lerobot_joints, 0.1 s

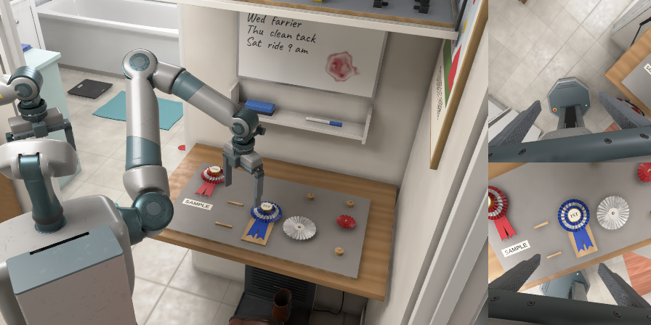R joints 127 13 74 134 59 69 -67, 138 -568 180, -1 0 -100, -98 -18 1, 128. L joints 118 7 -68 108 -55 103 -69, 358 -55 329, 0 0 -100, 0 -100 0, 128. Torso joints 611. Base. Camera -825 42 1118, 68 -44 -58, -52 -85 3
{"right_j1.pos": 127.1, "right_j2.pos": 13.3, "right_j3.pos": 73.9, "right_j4.pos": 134.4, "right_j5.pos": 59.2, "right_j6.pos": 69.4, "right_j7.pos": -67.4, "right_grip.pos": 100, "left_j1.pos": 117.8, "left_j2.pos": 6.8, "left_j3.pos": -68.1, "left_j4.pos": 108.1, "left_j5.pos": -55.2, "left_j6.pos": 102.7, "left_j7.pos": -69.2, "left_grip.pos": 100, "t1.pos": 611.4, "forward.pos": 0.0, "left.pos": 0.0, "turn_left.pos": 0.0}

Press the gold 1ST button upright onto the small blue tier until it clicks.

{"done": true}
